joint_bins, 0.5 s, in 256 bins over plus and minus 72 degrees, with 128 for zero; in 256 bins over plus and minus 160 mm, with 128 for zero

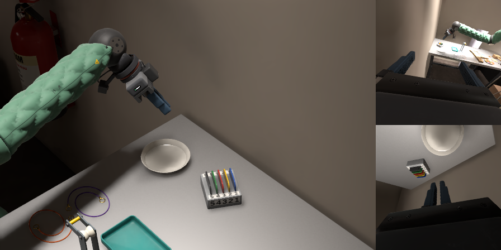R joints -27 55 21 123 27 -78 43, 547 -670 1005, 44 -40 -80, 47 86 -17, 10. L joints 10 52 -33 131 114 -33 116, 525 78 1119, 15 -99 -7, -99 -15 -1, 110. Torso joints 857. Camera -79 -1686 1962, 43 63 -65, 81 -58 -2

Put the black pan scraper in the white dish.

134 160 105 113 150 124 85 23 128 128 128 128 128 128 128 255 128
